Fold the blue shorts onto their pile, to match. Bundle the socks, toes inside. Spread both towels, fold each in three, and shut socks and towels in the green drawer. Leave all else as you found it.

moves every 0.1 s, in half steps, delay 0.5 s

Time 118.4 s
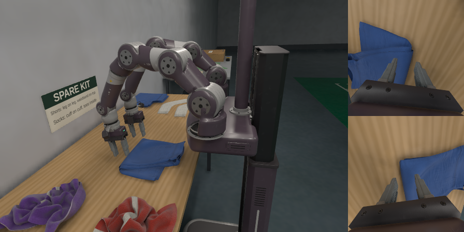C522 R448635513517599496596483476046e479522514 L435635466517599496404517524046e464524449

R503510500 L503512500
R503518500 L503518500
R503522500 L503524500
R501526498500500500500 L503528500
R501528498 L503528500
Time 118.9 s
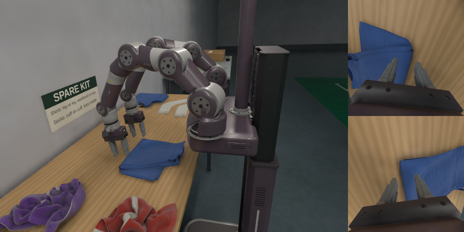C522 R448635513517599496596483476046e479522514 L435635466517598496404517524046e464524449

R503528500 L503526500
R503524500 L503526500
R503518500 L502520501
R503514500 L502514501
R503506500500500500500
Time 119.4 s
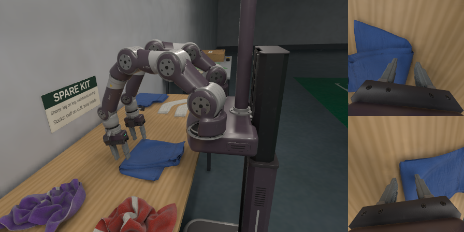C522 R448641513517598496596483476046e476527514 L435641466517598496404518524046e462529450

L501500498
hold
hold
hold
R501502498 L503502500
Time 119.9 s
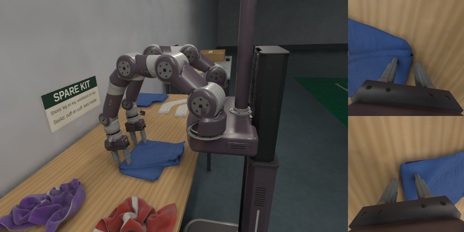C522 R448647513517598496596483476046e475531514 L435647466517598496404518524046e461533451

R503504500 L503504500
R503504500 L503504500
R503504500 L503504500
R503504500 L503504500
R504504498 L503504500
R504504498 L503504500
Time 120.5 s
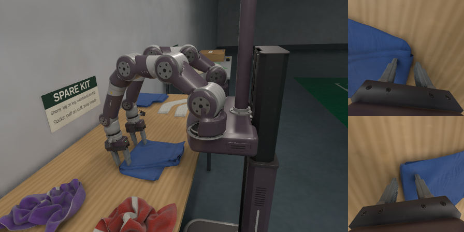C522 R448647512517598496596482476046e475532514 L435648466517598496404517524046e461534451

R503504500500500500493 L504504498500500500493
R506502499 L507502498
R507500498500500500494 L507500498500500500493
R507500498 L508500496
R508500499500500500493 L510500497500500500494
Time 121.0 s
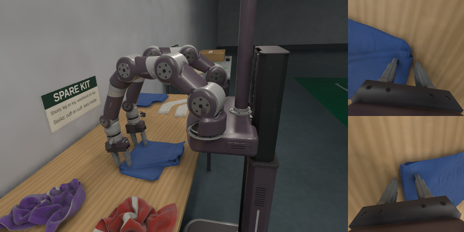C522 R449649512517598496596482476046e474533514 L436649466517598496404517524046e460535451

R510500497 L510502497
R510502497500500503493 L511502496500500500493
R510502497 L511502496
R512502497500500500490 L511504496500500500490
R508502499501500498490 L510502497500500500490
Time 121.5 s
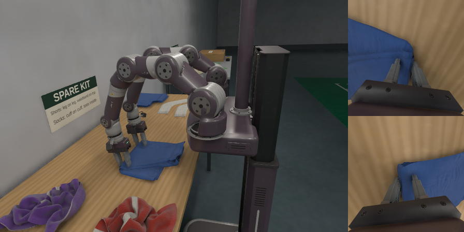C522 R450649512518598496595482476026e475533514 L437649466517598496404518524027e461534451

R506504499501500498493 L507504498500500500493
R504504498500500500493 L505504497498500499493
R504506498500500500495 L505506497498500499495
R503504500500500500495 L505508497500500500495
L504506495500500500495
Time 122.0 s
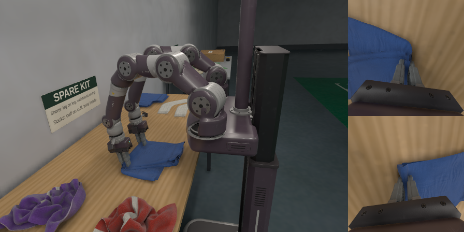C522 R452649512517598496596483476013e475531513 L438649465517599496404517524014e461533451

L504506495498500499495
hold
hold
R504496498 L505498497502500501500
R504484498502500501500 L507486495
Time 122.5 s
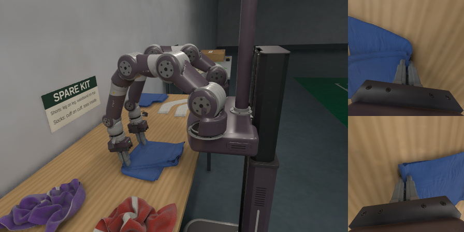C522 R452648512517598495596483476008e475531513 L439648466517599496404517524009e461533451

R504472498502500504500 L505474497500502503500
R504460498502498504500 L504460498501502506500
R508450499501498506500 L510450497499500507500
R510446497502500507500 L512446497501500508500
R510446497503500510500 L511446499503500510500
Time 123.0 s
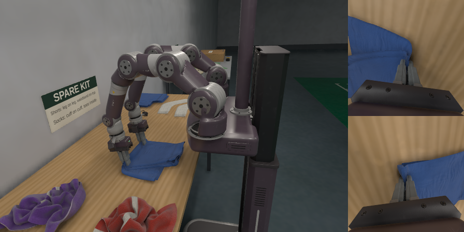C522 R452646512517599496596483476007e476529513 L439647465517599497404517524008e462531451

R508448496503500510500 L510448497503500510500
R510448497503500510500 L511448496503500510500
R510446497504500511500 L511448496503500510500
R510446497503500510500 L511448499503500510500
R510448497503500510500 L511448499503500510500
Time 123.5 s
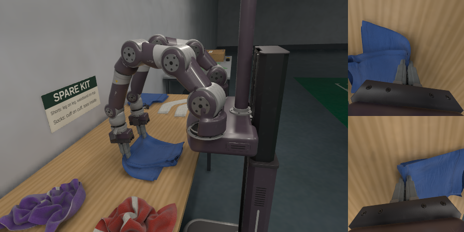C522 R454634511510600498597490476007e483517512 L441635465509600498403509524008e469519448

R510448497503500510500 L512448497501500511500
R510448497503500510500 L512448497501500511500
R510446497503500510500 L510448497501500508500
R508446496502500507500 L508446499501500506500
R507446498501500506500 L510446497501500506500
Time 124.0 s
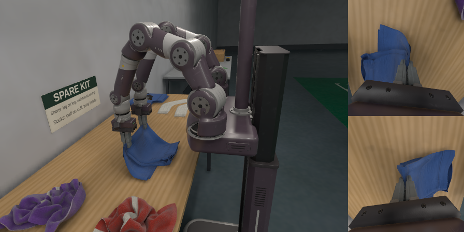C522 R456620510500600500597500476007e493504511 L443621464500600501403499525007e478506445

R507446498501500506500 L508448496502500507500
R507446498502500507500 L507446498502500507500
R508446499502500507500 L508446499501500506500
R507446498501500506500 L510446497501500506500
R507446498502500504500 L510446497501500506500
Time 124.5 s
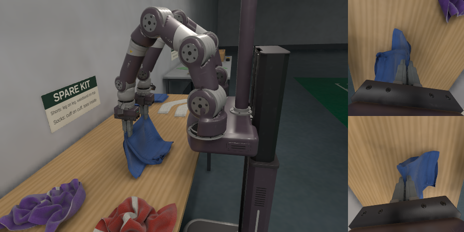C522 R458606510492600502597508476007e505495510 L446607464492600502403491525007e489496440

R507446498502500507500 L507446498502500507500
R507446498502500507500 L507448498
R510450497501500506500 L510450497501500506500
R507452498501500506500 L508454499501500506500
R506462499 L507462498501498506500
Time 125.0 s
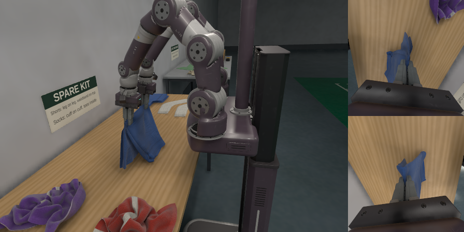C522 R460592510486599504596514476007e517487510 L448592463486599504404485524007e500489434

R506472499500500503500 L504472498
R501484498 L503486500502500501500
hold
hold
hold
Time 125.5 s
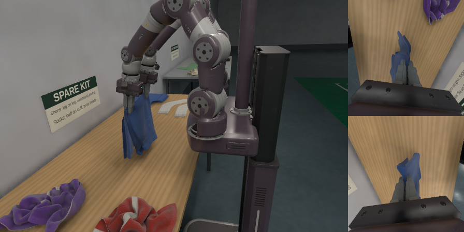C522 R461580509481598505595519476007e528483510 L449580463481598505405480524007e509485429

R503498500
L503498500499500502500
hold
R504498498
L501498498
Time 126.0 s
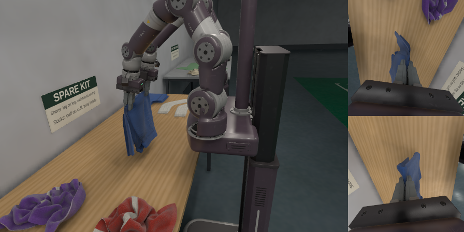C522 R461578509480598505595520476007e529483510 L449579463480598505405480524007e510484429

hold
hold
hold
hold
hold
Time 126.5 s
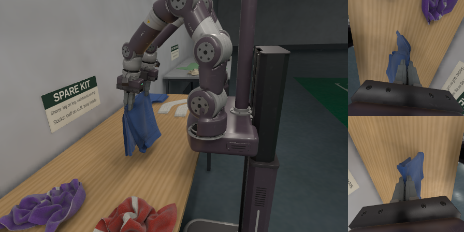C522 R461578509480598505595520476007e529483510 L449579463480598505405480524007e510484429

hold
hold
hold
hold
hold
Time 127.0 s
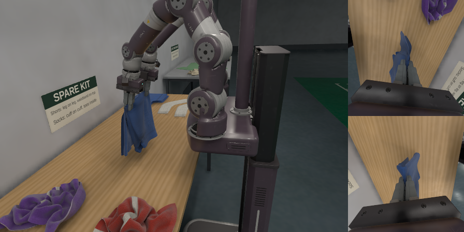C522 R461578509480598505595520476007e529483510 L449579463480598505405479524007e510484429

hold
hold
hold
hold
hold
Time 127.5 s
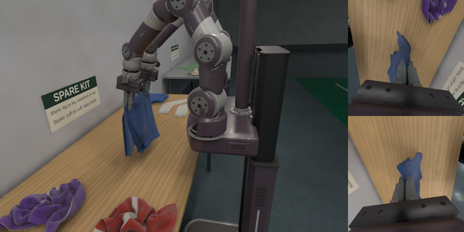C522 R461578509480598505595520476007e529483510 L449579463480598505405479524007e510484429

hold
hold
hold
hold
hold
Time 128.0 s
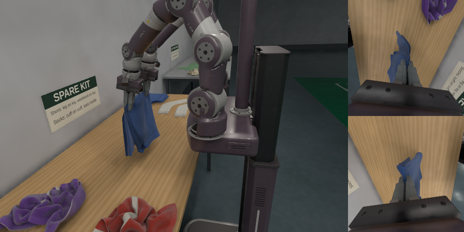C522 R461578509480598505595520476007e529483510 L449579463480598505405479524007e510484429

hold
hold
hold
hold
hold
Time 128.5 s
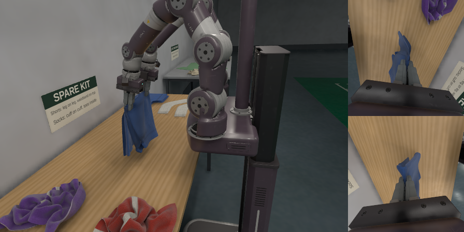C522 R461578509480598505595520476007e529483510 L449579463480598505405479524007e510484429

hold
hold
hold
hold
hold
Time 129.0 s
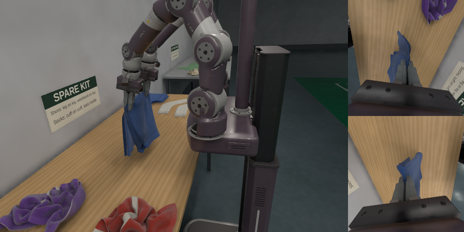C522 R461578509480598505595520476007e529483510 L449579463480598505405479524007e510484429

B500498500
B501493500
B503486499
B504479499
B504473498
